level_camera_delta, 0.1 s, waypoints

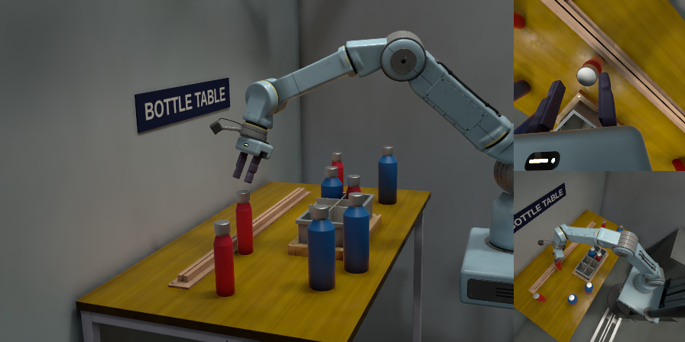R -56 323 1434, -38 90 -21, -49 -1 87, 47. Base. Camera 515, -1 22 98, 100 4 0

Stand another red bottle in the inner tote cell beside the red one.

R499505500500500500500 B500501500
